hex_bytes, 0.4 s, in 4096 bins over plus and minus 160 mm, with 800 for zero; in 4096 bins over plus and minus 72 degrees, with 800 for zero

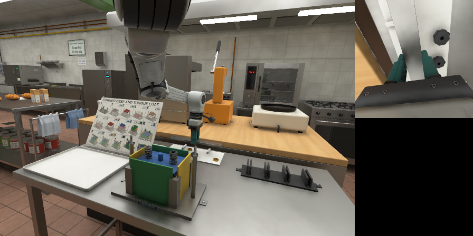R 102 330 921, 0 100 1, -39 1 -92, 36. Base. Camera 400, 1 22 98, 100 -3 0

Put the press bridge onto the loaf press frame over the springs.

7EFC0C5D2800800800FFF800800800
